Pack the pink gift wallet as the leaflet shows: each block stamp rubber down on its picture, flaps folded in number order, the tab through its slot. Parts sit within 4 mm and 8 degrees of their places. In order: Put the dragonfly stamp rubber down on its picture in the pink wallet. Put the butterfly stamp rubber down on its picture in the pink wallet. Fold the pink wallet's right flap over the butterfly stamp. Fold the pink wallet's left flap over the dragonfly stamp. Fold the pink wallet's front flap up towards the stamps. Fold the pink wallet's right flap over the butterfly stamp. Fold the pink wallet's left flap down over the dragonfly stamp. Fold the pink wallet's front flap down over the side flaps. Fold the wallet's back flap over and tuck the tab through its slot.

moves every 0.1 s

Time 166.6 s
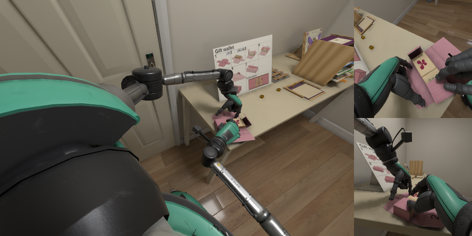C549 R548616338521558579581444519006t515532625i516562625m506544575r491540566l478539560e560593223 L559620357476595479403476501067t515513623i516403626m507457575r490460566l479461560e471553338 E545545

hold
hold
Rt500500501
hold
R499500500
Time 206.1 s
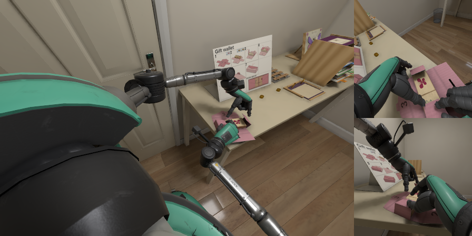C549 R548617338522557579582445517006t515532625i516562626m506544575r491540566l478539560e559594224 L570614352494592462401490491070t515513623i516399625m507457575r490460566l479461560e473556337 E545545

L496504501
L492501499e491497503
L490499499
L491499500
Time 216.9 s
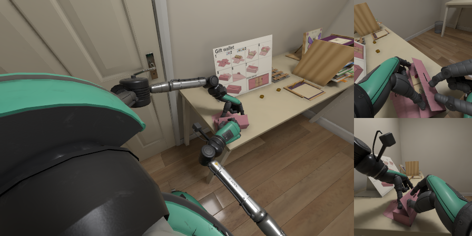C549 R548612337524555580584446511004t516534624i516562626m506544575r491540566l478539560e558594223 L562618350509590457401503488078t515518620i515392623m507457575r490460566l479461560e459560337 E545545

hold
Rt498495501
R500502501500500501500
R500503501501501502500t498495501
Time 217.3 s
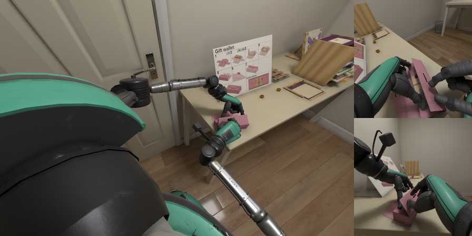C549 R548612337524555580584447511005t516533624i516562626m506544575r491540566l478539560e558594223 L562618350509590457401503488079t515518620i515392623m507457575r490460566l479461560e459560337 E545545

R500504502501501503500t498495501
R500504502501501502500
R500505501
R500505501500501501500t498495500
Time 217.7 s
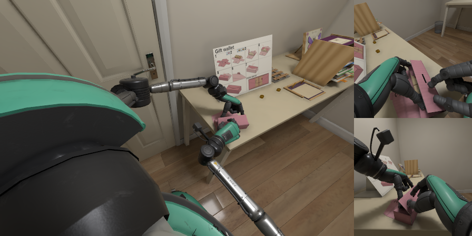C549 R548613338524554581585449509005t516533624i516562626m506544575r491540566l478539560e557594223 L562618350509590457401503488079t515518620i515392623m507457575r490460566l479461560e459560337 E545545

hold
hold
Rt497494501
R500502500 Li500501500
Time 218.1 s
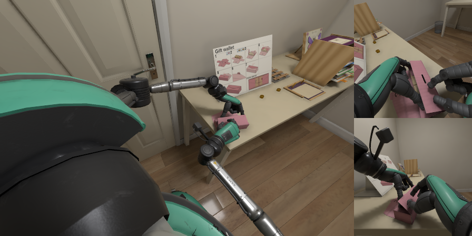C549 R548614338524554580586450508005t516532624i516562626m506544575r491540566l478539560e557594224 L562618350509590457401503488079t515518620i515392623m507457575r490460566l479461560e459560337 E545545

hold
Rt497494502
hold
L499504499
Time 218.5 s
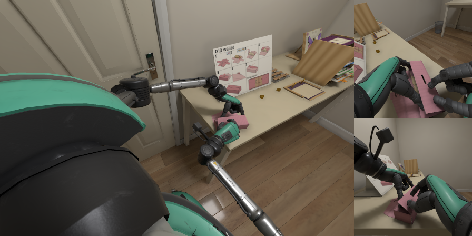C549 R548614338524554581586450508005t515532624i516562626m506544575r491540566l478539560e557594224 L562618350509590457401504488078t515518620i515392623m507457575r490460566l479461560e459560337 E545545

Rt497493501 L499501502
L499498506500500502500
L498495510i499500499
R501503500 L498493515500497501500t500492504i499502501
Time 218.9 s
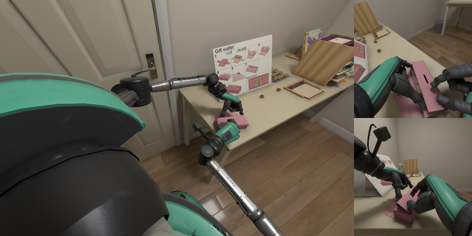C549 R548614338524554580586450508007t515531625i516562626m506544575r491540566l478539560e556594223 L561617352507590457401502488076t515517620i516396624m507457575r490460566l479461560e459559337 E545545

R500504500 L497493517500494501500t500486505i500507502m500500498r500500498l500500499
R500505499 L497493516500492502500t500481506i500512503m500500497r500500497l501500497
R500506499 L497494511500490502500t500482503i500515503m500500497e494491504
R500506499 L498494507500488502500t500501499i500499499m500500501r500500501l500500501
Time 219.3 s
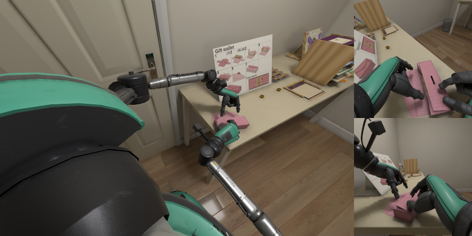C549 R548615338524554581586450508007t516530625i516562626m506544575r491540566l478539560e556595223 L560614358511590457403500475048t515496627i515409627m507457572r490460564l479461557e458557338 E545545

R500506499 L498495504500485502500t500504499i500498499l500500502
Rt497496501 L498495501500483503500t500509498i500493498
R500504500t496495501 L498495500500481503500t500502500i500499500
L499496500500481503500t500496501i500504501m500500499r500500499l500500499
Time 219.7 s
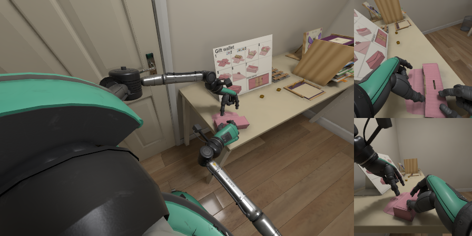C549 R548616338524554581586450508006t516532625i516562626m506544575r491540566l478539560e556595223 L560612359516590460410497456059t516504625i515404626m507457574r490460566l479461559e453553339 E545545

L499497500500480504500t500497500i500504500m500500501r499500500l500500501
Rt495494501 L499497501500480504500t500494499i500502499
L500497501500480503500t500496498i500500499r500500501l500500501
Rt494493501 L500500503499480503500t500494494i500502499
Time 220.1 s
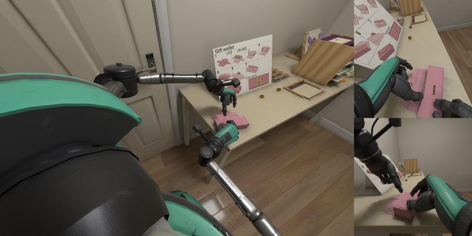C549 R548616338524554581586450509005t516532624i516562626m506544575r491540566l478539560e556595223 L559611360523592467428492431050t516497624i515407625m507457575r490460566l479461560e450550340 E545545

L500503503499481503500t500497497i500505497
Rt494493500 L499506504499481503500t500496493i500505496e504499501
L499508504500480503500t499497494i499505492
Rt494492500 L499509505500480504500t499495492i499504492
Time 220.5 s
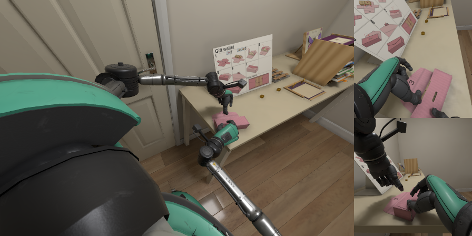C549 R548616338524554581586450509005t516532624i516562626m506544575r491540566l478539560e556595223 L559613362527592473450489414040t515491617i515415619m507457575r490460566l479461560e451550340 E545545

Rt493492501 L499510505500480504500t500495492i500504492
L499509506500481504500t501494491i501504492
L499509506500481503500i501504493
L499509506500482503500t501495496i501505495
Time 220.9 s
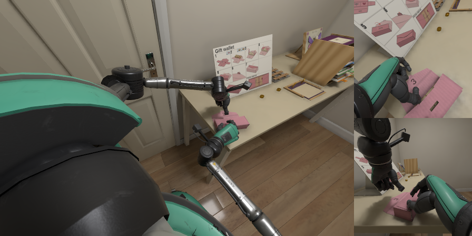C549 R548616338524554581586450508006t516532624i516562626m506544575r491540566l478539560e556595223 L559617364529594480476487404031t516485607i516420609m507457575r490460566l479461560e455552340 E545545

Rt493493501 L499508506500484503500i500505497
L500507506500486503500t500495500i500505499
L500506506500486503500t500496500e513501499
Rt492492501 L500506505500486502500t500496500i500505500e513501499
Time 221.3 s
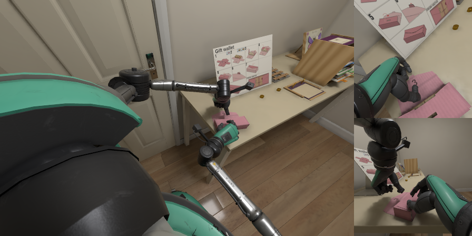C549 R548616338524554581586450508006t516532624i516562626m506544575r491540566l478539560e556595223 L558620366529595485494486401024t516480607i516426608m507457575r490460566l479461560e460554339 E545545

R501503499 L500506506500487502500i501505500
L500508505500487503500t501493500i501505500
L500508506500488503500t501498500i501505500
L500507505500489502500t501494500i500505500
